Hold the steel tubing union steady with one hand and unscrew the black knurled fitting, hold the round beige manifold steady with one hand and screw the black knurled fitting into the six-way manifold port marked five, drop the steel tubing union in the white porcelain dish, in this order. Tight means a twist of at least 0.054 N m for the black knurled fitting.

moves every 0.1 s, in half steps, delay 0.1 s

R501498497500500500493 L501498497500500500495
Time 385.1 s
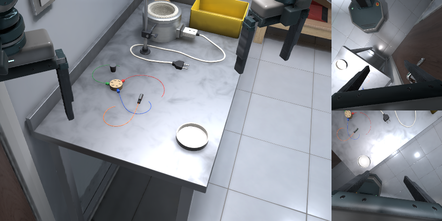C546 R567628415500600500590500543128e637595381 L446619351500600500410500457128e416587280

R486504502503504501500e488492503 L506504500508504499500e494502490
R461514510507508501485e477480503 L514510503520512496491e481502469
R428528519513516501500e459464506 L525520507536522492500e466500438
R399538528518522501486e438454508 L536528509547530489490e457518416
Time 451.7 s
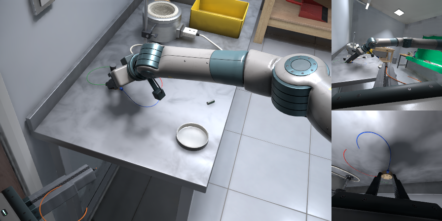C546 R472677451457574552423500436039e573608374 L472643345575500566562465430007e413648215

R509492449501462502500
R514492423501470502500
R513494400500484500500
R513496384498498501500
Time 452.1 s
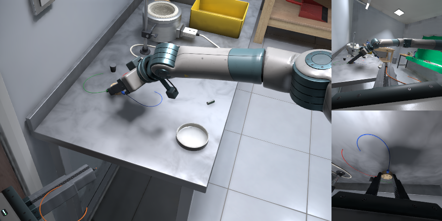C546 R473676442447573543438501422039e584608378 L472643345575500566562465430007e413648215

R511498379498506501500e530482509
R512500376498510501500
R513500378497512499500
R515500384497512499500
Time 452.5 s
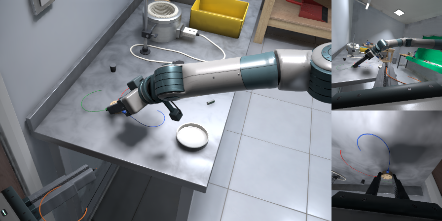C546 R475676421448573544436500423039e592605381 L471643344575500566562466430007e413648215

R512500398500510500500
R512504413500510500500e490508497
R509508432
R505510450
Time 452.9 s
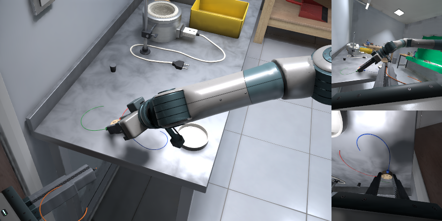C546 R477677403451573547431500428039e593607381 L472643345575500566562465430007e413648215

R505508470
hold
hold
hold
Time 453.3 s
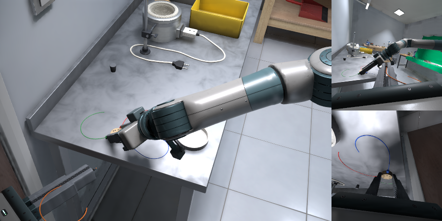C546 R477678399451573547431500428039e592608380 L471643344575500566562465430007e413648215

hold
hold
R502498499
hold
hold
R502498499500500500514
R502498499500500500512
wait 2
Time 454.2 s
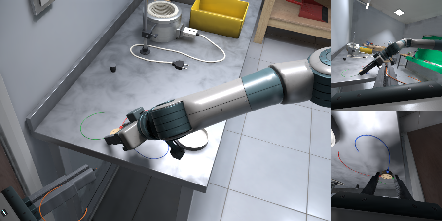C546 R477678399451573547431500428051e592608380 L471643344575500566562465430007e413648215

R502484499500500500503
R502458499
R502440499499490492504
R503440497496474480500
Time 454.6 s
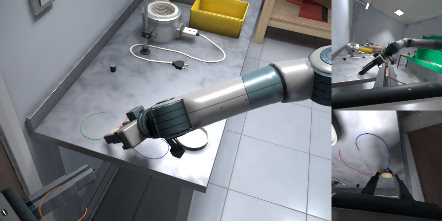C546 R477675399451574547431500428058e592604381 L471643345575500566562465430007e413648215

R503454497491458467500
R504476494487446458500
R504490494487438453500
R506498493487434451500
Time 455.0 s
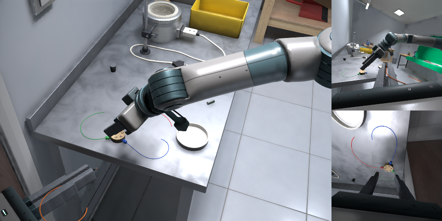C546 R478668399456583534448507415058e590594380 L472643344575500566562466430007e413648215

R508500492487432451500
R510498492486432450500
R511498491486432450500
R512496493486432450500
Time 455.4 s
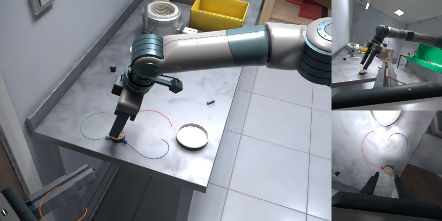C546 R478668398474596513488510401058e580590377 L472643345575500566562465430007e413648215

R510496494489430457500
R507494497494424470500
R505494502499420483500
R504494505501418493500
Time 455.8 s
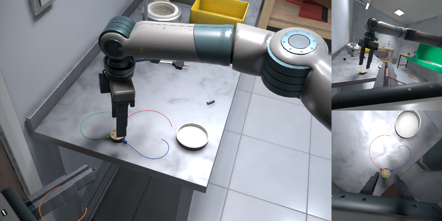C546 R479668398497600500531501405058e562592369 L471643344575500566562465430007e413648215

R502496506501416497500
R500496504502416499500
R498496505500418500500
R498494505500424500500
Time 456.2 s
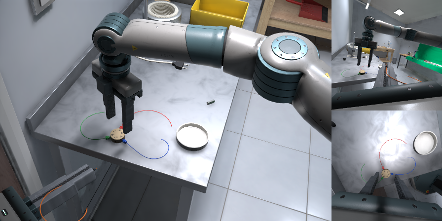C546 R479668399500600500573500432058e559593367 L472643345575500566562466430007e413648215

R500500504500434500503
R500506506501446502500
R500510504501464502500
R502506504500480500500
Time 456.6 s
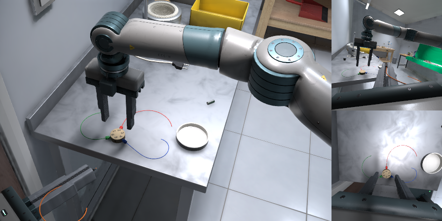C546 R479668400500600500595500467061e557594366 L471643344575500566562465430007e413648215

hold
hold
hold
hold
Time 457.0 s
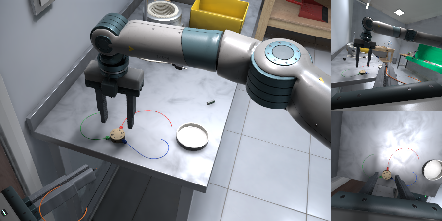C546 R478669400500600500597500476061e556595366 L472643345575500566562465430007e413648215

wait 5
R503498497
hold
hold
hold
R506514498501500502495
R505532496501498502491
R505548496
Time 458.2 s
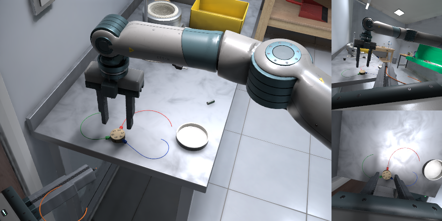C546 R478670400500600500597500476052e556595366 L471643344575500566562465430007e413648215

R505550496
R503542497
R503532497
R503518497
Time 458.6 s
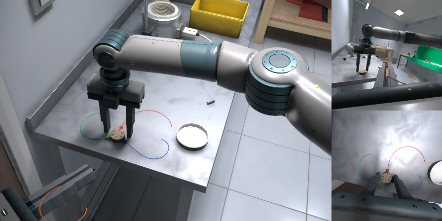C546 R479679400500600500597500477052e557601366 L471643345575500566562465430007e413648215

hold
hold
R502498499500500500460
R504498498500500500460
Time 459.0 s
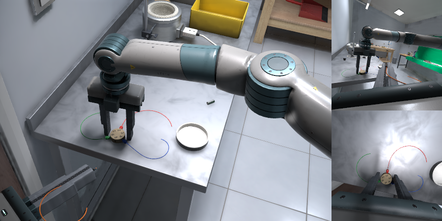C546 R479680400500600500597500477052e557602366 L472643344575500566562465430007e413648215

R504498498500500500460
hold
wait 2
R504472498
R504442498
